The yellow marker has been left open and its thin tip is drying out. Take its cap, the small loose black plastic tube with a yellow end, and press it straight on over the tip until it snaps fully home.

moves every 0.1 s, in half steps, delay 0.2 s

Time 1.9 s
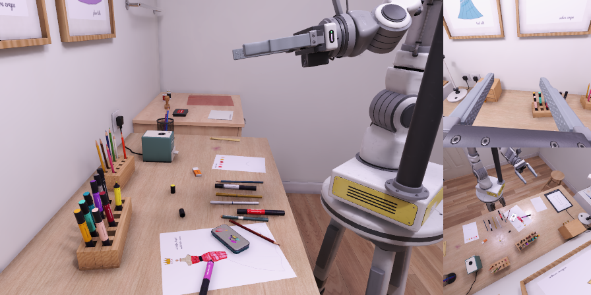C521 R506508384403517484487516598080e619456448

hold
R496506508
R490516521501500497500
R480534545501502494500
R472550565503502491500
R464564580504502488500
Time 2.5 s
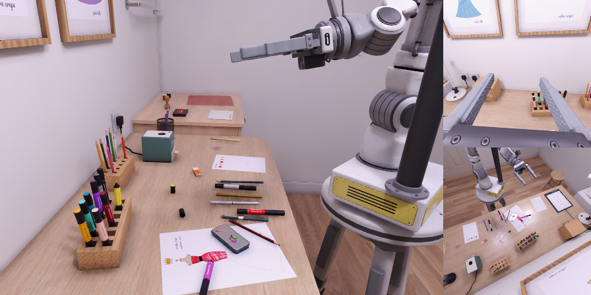C521 R504511388403519485487515598080e619456449

R463570588503502486500
R464576590504504485500
R466578588504504485500
R465578587504504485500
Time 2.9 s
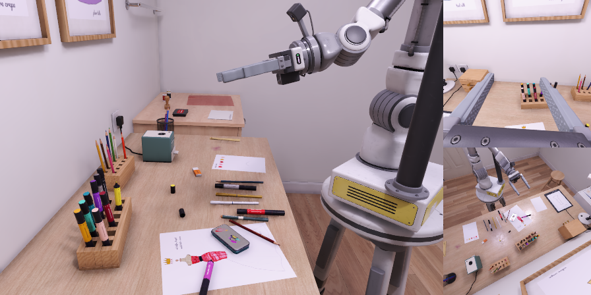C521 R496526406405529487491514599080e616456449

R465580587503504483493
R469574579503504483500
R474566568504502485500
R478560561504502488495
